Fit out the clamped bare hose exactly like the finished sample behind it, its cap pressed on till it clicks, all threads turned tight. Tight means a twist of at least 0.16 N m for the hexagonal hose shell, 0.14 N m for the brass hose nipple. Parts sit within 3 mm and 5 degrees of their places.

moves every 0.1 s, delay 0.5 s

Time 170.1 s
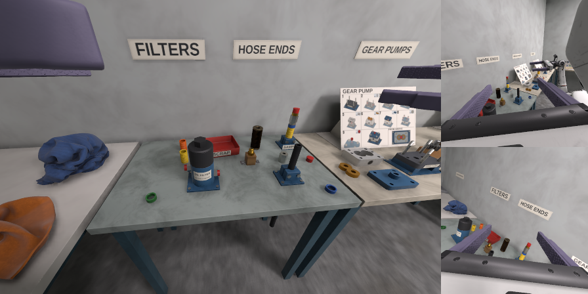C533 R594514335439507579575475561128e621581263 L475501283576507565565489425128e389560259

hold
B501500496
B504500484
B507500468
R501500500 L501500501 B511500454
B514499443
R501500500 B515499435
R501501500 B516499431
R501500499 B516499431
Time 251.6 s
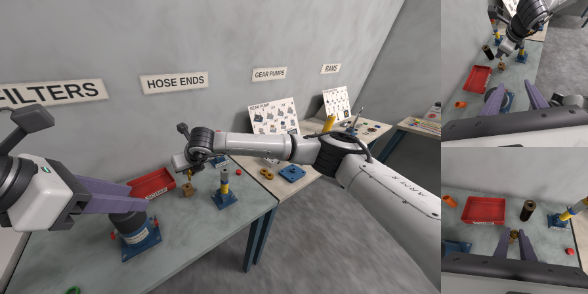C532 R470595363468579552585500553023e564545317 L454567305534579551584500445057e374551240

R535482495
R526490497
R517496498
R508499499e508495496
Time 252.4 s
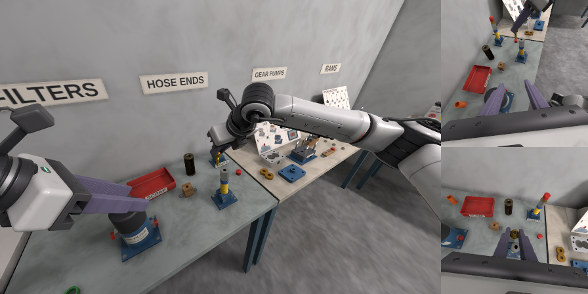C532 R498572359468579552585500553023e591535310 L454567305534579551584500445057e374551240

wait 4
R506501496
R511502492
R511503493
R508504495
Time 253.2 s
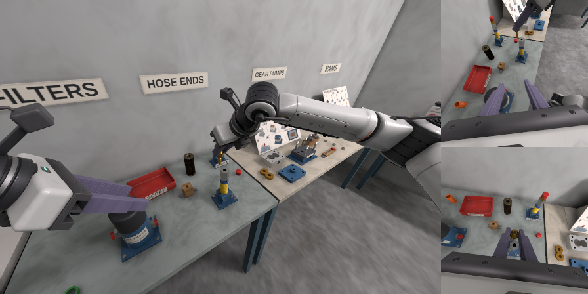C532 R500572359468579552585500553023e593534309 L454566305533579551584500445057e374551240

R504506497
R501508499
R501510500
R500511500
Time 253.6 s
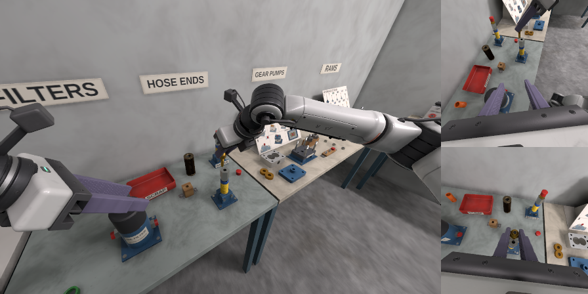C532 R503573357468579552585500553023e596534308 L454566305534579551583500445057e374551240

R500514500
R500516500
R500511500
R499504500
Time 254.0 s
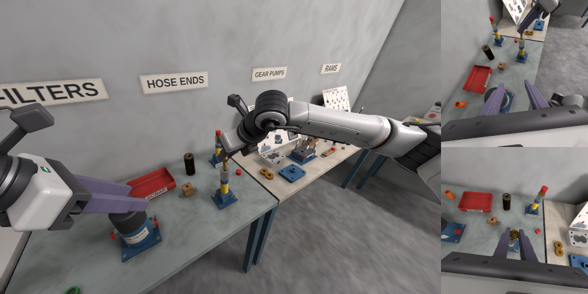C532 R504576356468580552585500553023e598535307 L454566305534579551584500445057e374551240

R500501500
R500500499
R501500500
R501500501
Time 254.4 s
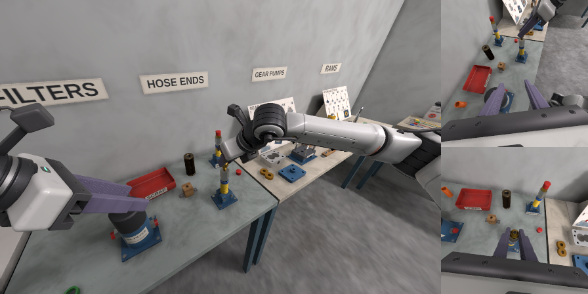C532 R504582356468579552585500553023e599538307 L454566305533579551584500445057e374551240

R500500501
R498500500
R499500499
R501501499
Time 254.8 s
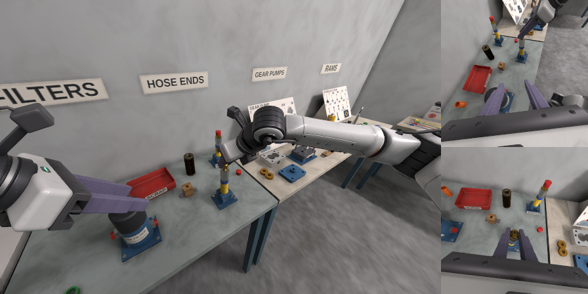C532 R504583356468579552585500553023e599539307 L454566305533579551584500445057e374551240

R501501500
R500501502
R500501501
R499502499500500500500
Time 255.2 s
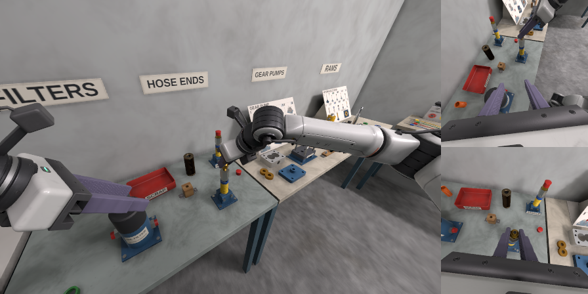C532 R504583356469580552585499552023e598539307 L454566305533579551584500445057e374551240

R500503499
R500505500
R500507500
R500509500
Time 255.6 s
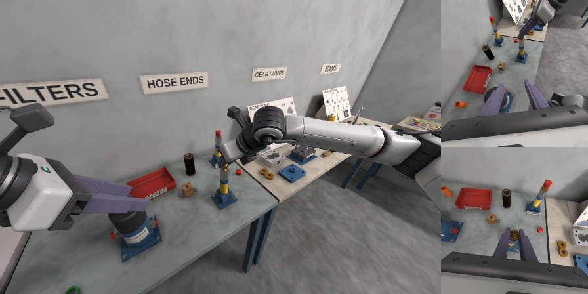C532 R504583356468579552585500553023e599539307 L454566305533579551584500445057e374551241

hold
hold
R500507500
R500505500
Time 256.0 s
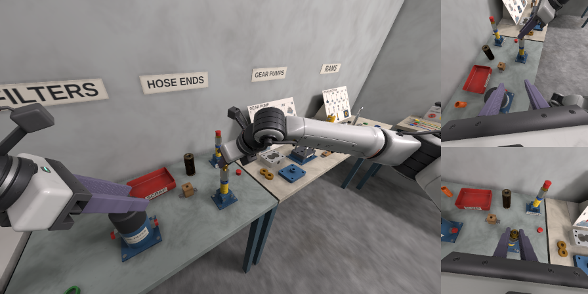C532 R504583356468579552585500553023e599539307 L454566305533579551584500445057e374551241

R500503500
R500502500
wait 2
L500500500
R500503500
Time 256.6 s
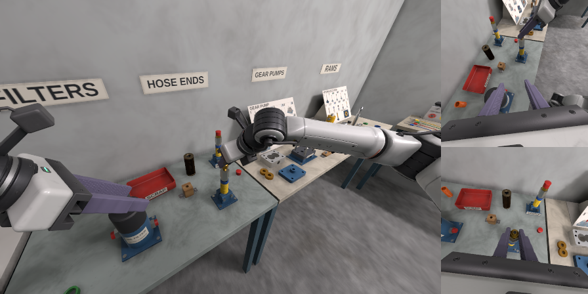C532 R504583356468579552585500553023e599539307 L454567305533579551584500445057e374551241

R500504500
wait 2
R500505500
hold
R501505500
R500505499
hold
R499505500
hold
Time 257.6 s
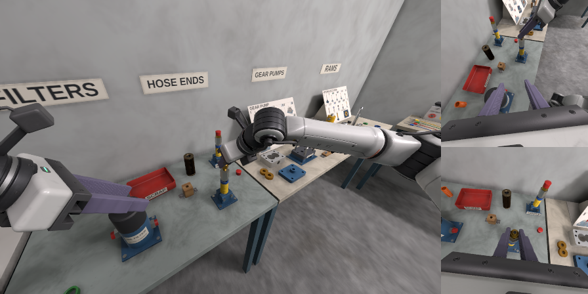C532 R504583356467579552585500553023e599540307 L454566305533579551584500445057e374551241

R499505501
hold
R499505502
R500505502
R501504502
hold
R502505501
hold
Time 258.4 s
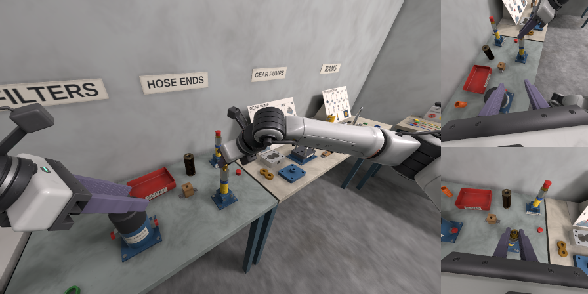C532 R504583356468579552585500553023e599540307 L454566305533579551584500445057e374551241

R502504500
R502505499
hold
R501505499
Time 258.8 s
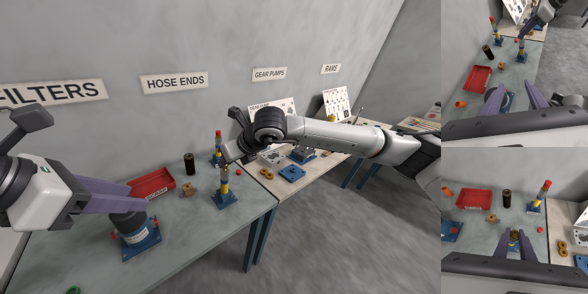C532 R504583356467579552585500553023e599540307 L454566305533579551584500445057e374551241

R500505498
R500505497
R499505498
R498506498
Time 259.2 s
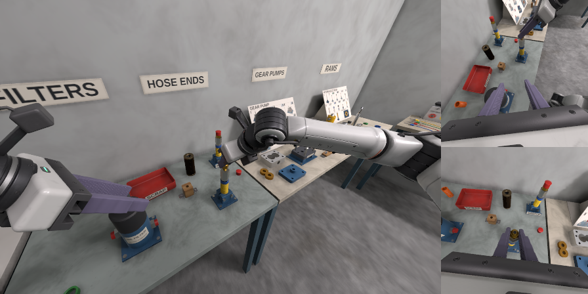C532 R504583356467579552585500553023e600540306 L454566305534579551584500445057e374551240

hold
R497505498
R496505499
R496505500
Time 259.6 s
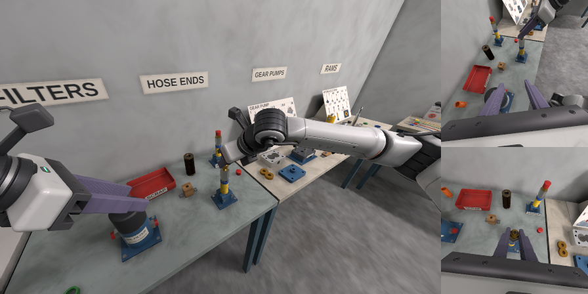C532 R504583356467578553585500553023e599540306 L454566305533579551584500445057e374551240

R496505501
hold
R497505502
R497504503
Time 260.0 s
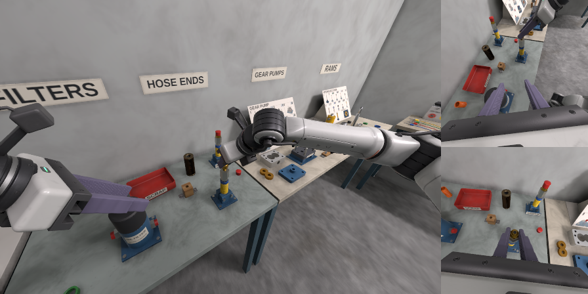C532 R504583356468579553585499552023e599540307 L454566305533579551584500445057e374551241

R497504504
R498504504
R499504505
R500504505
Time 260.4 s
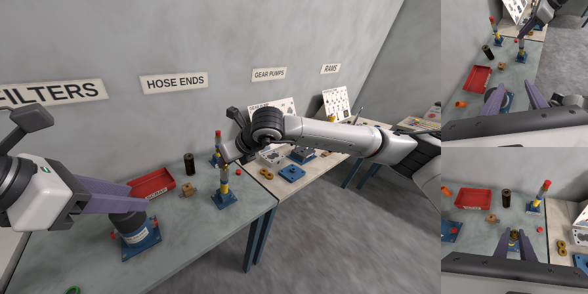C532 R504583356469579552585499552023e598540307 L454566305533579551584500445057e374551241

R501503505
R502504504
R503504504
R503504503
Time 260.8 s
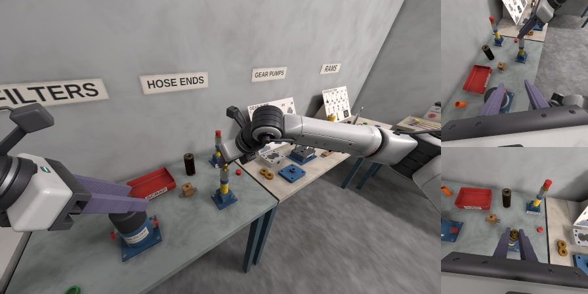C532 R504583356468580551585500553023e598539307 L454566305533579551584500445057e374551241

R504504503
R505504502
R505504501
hold
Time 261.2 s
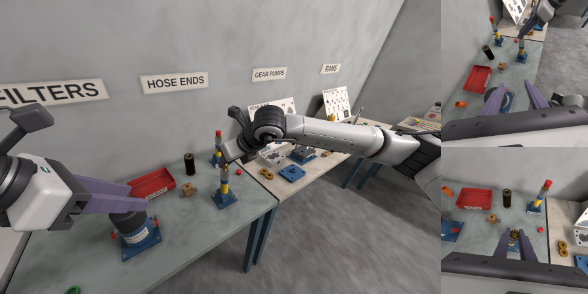C532 R504583356467580551585501553023e599540307 L454566305533579551584500445057e374551241

R502504502
R502504502500500499500
R501503501500499499500
R501503501
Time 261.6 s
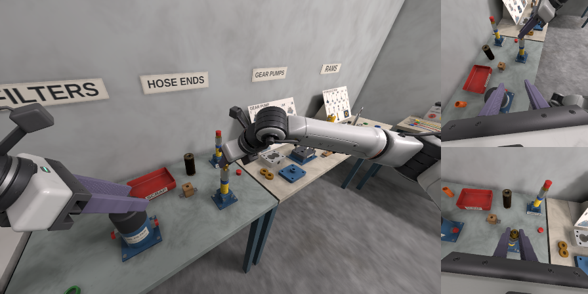C532 R505583356466579551585501553023e600540306 L454566305534579551584500445057e374551241

R501503501500500500500
R501502501
R501502501499500501500
R500503500
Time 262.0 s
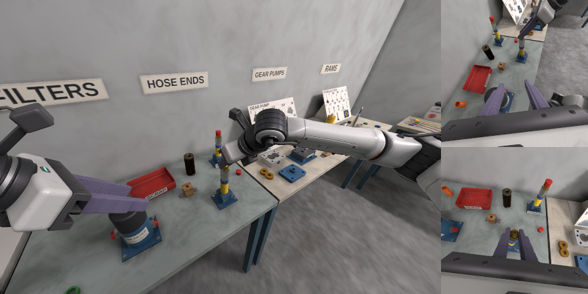C532 R505584356467579551584501554023e600540306 L454566305534579551584500445057e374551241

R500504500499500500500
R500504500499500499500
R500505500
hold
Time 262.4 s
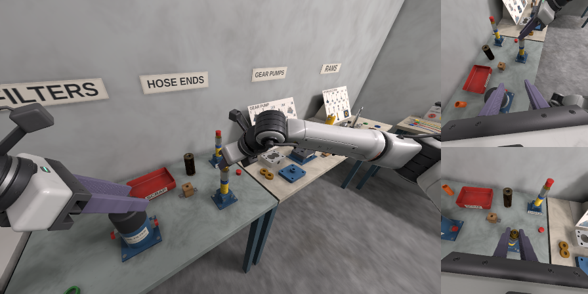C532 R504585356466579551584501554023e600541306 L454566305534579551584500445057e374551240

R501505500500500499500
hold
hold
R500500500500500500500
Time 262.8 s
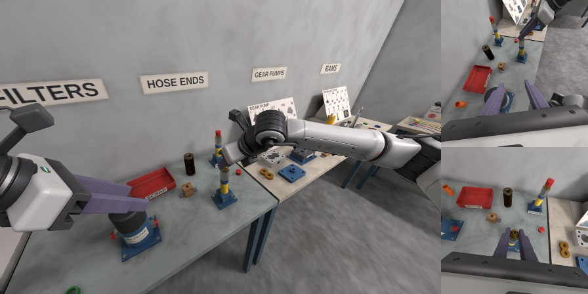C532 R504585356466579551584501555023e600541306 L454566305533579551584500445057e374551241

hold
hold
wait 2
R500500500500500500514
hold
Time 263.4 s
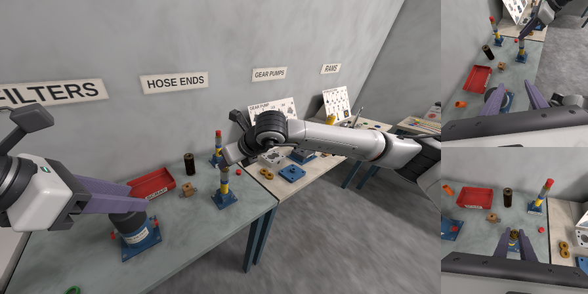C532 R504585356466579551584501555023e600541306 L454567305533579551584500445057e374551241

hold
hold
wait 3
R500501500499499498500
R500501500497497496500
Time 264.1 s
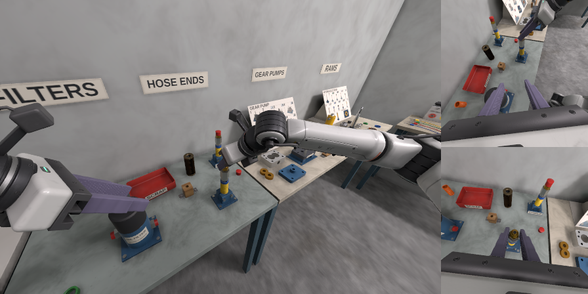C532 R504585356466579551584501555037e600541306 L454566305533579551584500445057e374551240

R500502500493494494500
R500502499491492491500
R500502499490491489500
R500502499489491489500
R500502498489490489500
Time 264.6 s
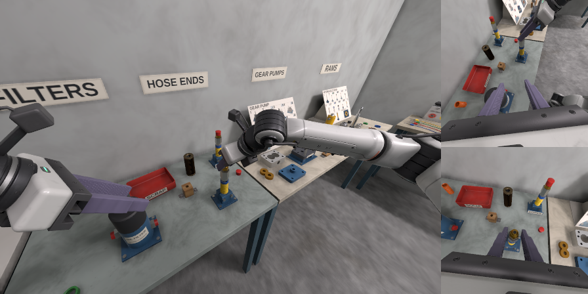C532 R504585356467580550583500556037e600541306 L454566305533579551584500445057e374551240

R501501498489490489500
R501501499489491488500
R501501499490491488500
R501501499490491489500
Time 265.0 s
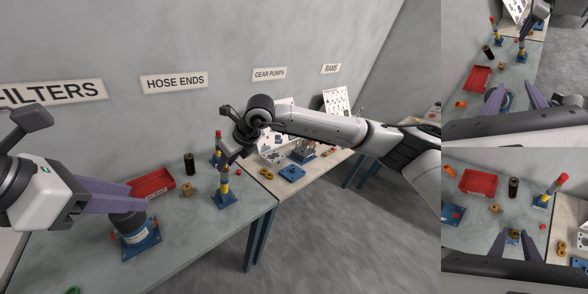C532 R504586355474590534575497566037e594538309 L454566305533579551584500445057e374551240

R501500500491492490500
R501500500493494493500
R501500500496495495500
R501500500498483497500
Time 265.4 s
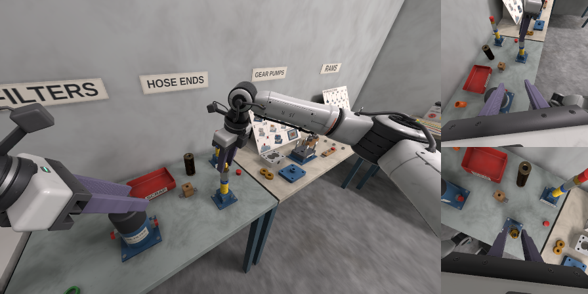C532 R504586355487598514564497577037e582534313 L454566305533579551584500445057e374551240

R500500500500467499500
R500500500500458500500
R500500500500456500500
R500500500500456500500
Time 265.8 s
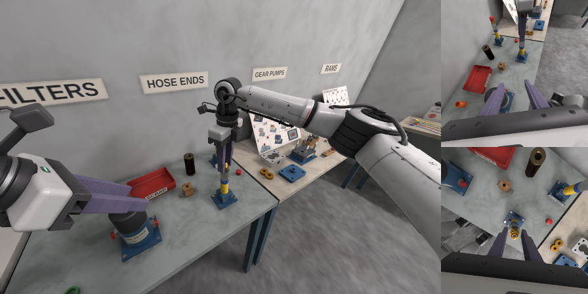C532 R505587355499600501555500583037e570532316 L454566305533579551584500445057e374551240

R500501500500456500500
R500501500500456500500
R500500500500456500500
R500499500500457500500
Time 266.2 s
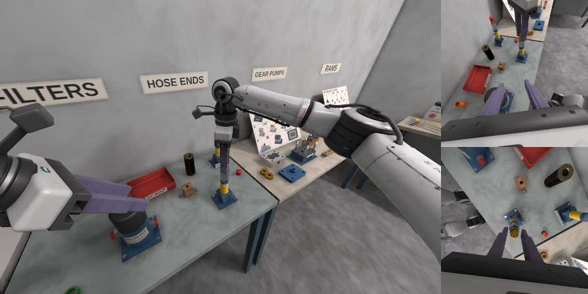C532 R505586355500600500499500600037e568532316 L454566305533579551584500445057e374551240

R500500500500458500500
R500500500500471500500
hold
R500500500500498500500
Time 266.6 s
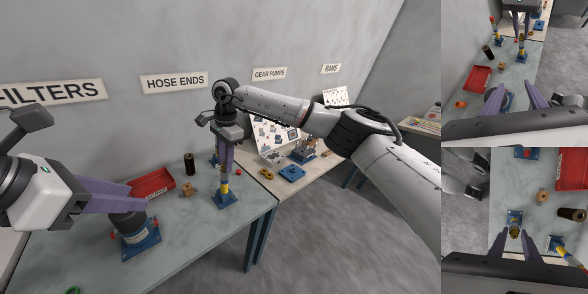C532 R505587354500600500444500583037e568532316 L454566305533579551584500445057e374551240

hold
hold
R501500500
R501500500500500500463
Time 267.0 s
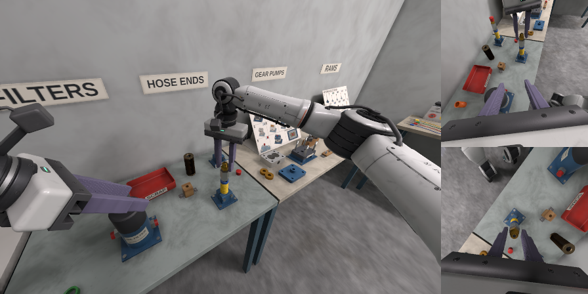C532 R505587354500600500411500545037e568532316 L454566305533579551584500445057e374551240

hold
hold
hold
hold
hold
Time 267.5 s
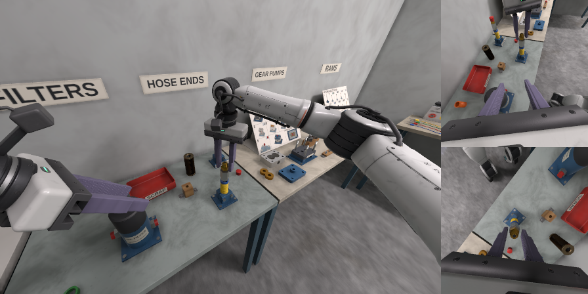C532 R505587354500600500411500545037e569532316 L454566305533579551584500445057e374551240

R500500500500504500500
R500500500499522500500
R500500500500540500500
R500500500500548500500
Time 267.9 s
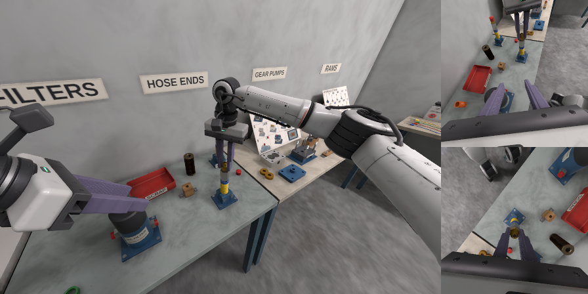C532 R505587354500600500411500545023e569532316 L454566305533579551584500445057e374551240

R500500500500550500500
R500500500500550500500
R500500500500550500500
R500500501500550500500
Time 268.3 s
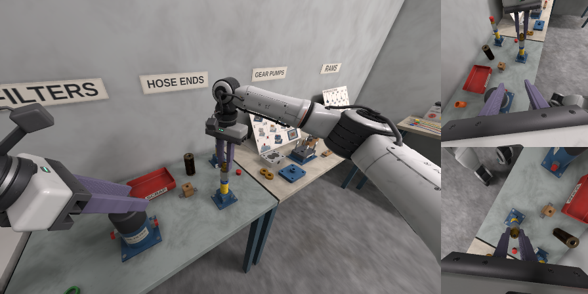C532 R505587355500600500423500564023e568532316 L454566305533579551584500445057e374551240

R500500501500550500500
R500500501500550500500e501495499
R500500501500550500500
R500500501500551500500
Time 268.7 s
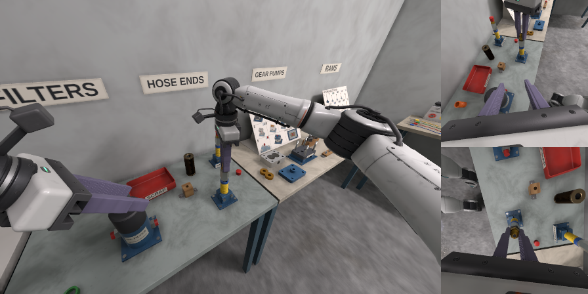C532 R505587354500600500488500599023e568532316 L454566305533579551584500445057e374551240

R500500501500551500500
R500500501500550500500
R500500501500550500500
R501500501500550500500
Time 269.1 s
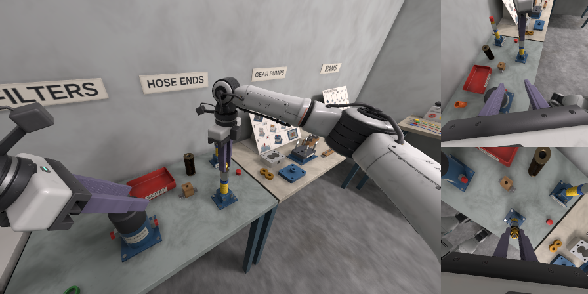C532 R505586354500600500560500580023e568531316 L454566305533579551584500445057e374551241

R501500501500550500500
R501500501500550500500
R501500501500551500500
R501500501500551500500
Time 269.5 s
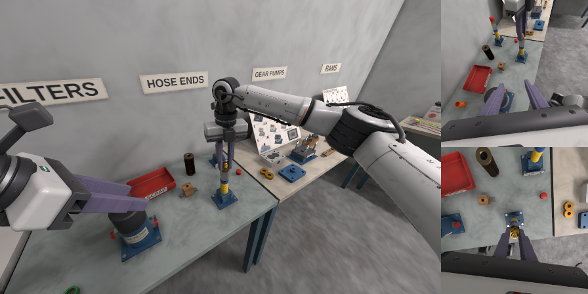C532 R505586354500600500599500516023e569531316 L454566305533579551584500445057e374551241

R501500501500550500500
R501500501500550500500
R501500501500547500500
R501500501500529500500
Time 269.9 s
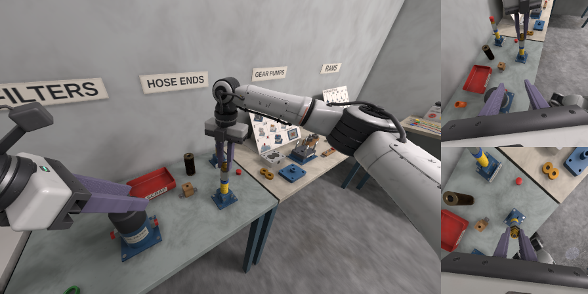C532 R505586354500600500583500444023e569530316 L454566305534579551584500445057e374551241

R501500501500510500500
hold
hold
R501500501500500500514
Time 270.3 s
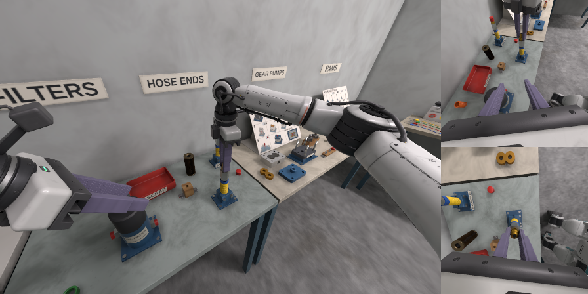C532 R505586354500600500513500401023e569530316 L454566305534579551584500445057e374551241

hold
hold
hold
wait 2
R500500500500487500500
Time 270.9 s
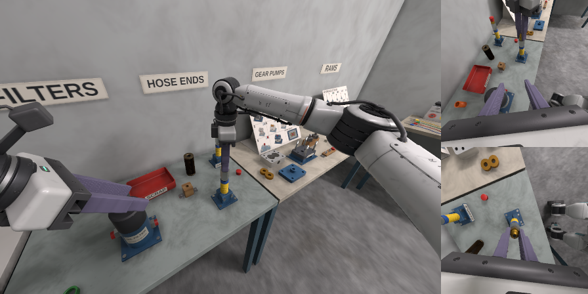C532 R505586354500600500504500400023e569530316 L454566305533579551584500445057e374551241

R500500500500466500500
R500500500500452500500
R500500499500448500500
R500500499500447500500
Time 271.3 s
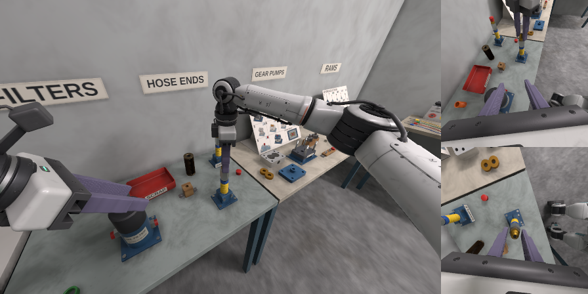C532 R505586355500600500504500400037e569530316 L454566305533579551584500445057e374551241

R500500500500447500500
R500500500500447500500
R500500500500447500500
R500500500500447500500
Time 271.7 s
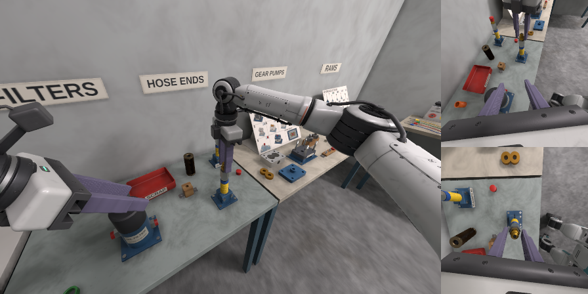C532 R505586355500600500546500411037e569530316 L454566305533579551584500445057e374551241

R500500500500448500500
R500500500500448501500
R500500500500447501500
R500500501500447500500
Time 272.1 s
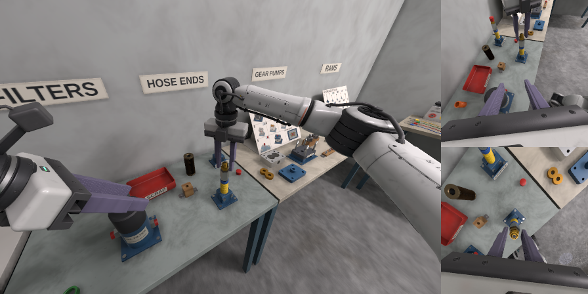C532 R505586355500600500596500471037e568531316 L454566305533579551584500445057e374551241

R500500500500447500500
R500500500500447500500
R500500500500447500500
R500500500500447500500
